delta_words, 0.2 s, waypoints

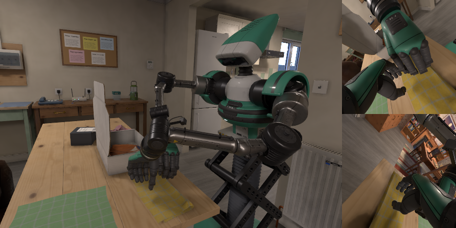R -1 340 613, -11 99 -8, 44 -2 -90, 34, tips 15 22 124, 21 71 126, 4 71 125, -12 72 121, -27 73 109. L -64 341 549, 0 100 1, 49 0 -87, 34, tips 15 -22 124, 21 -71 125, 4 -71 125, -12 -71 121, -28 -74 109. Base. Camera 1205, 1 21 98, 100 -3 0

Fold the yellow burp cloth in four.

R right 4 down 5 near 8 ccw 1 tipleft 1 open 1t500500500i500501499m500500500l499499500 L left 6 down 4 away 11 cw 1 close 1t500500500i500500500m501499501r500500500l500500500 B500500500
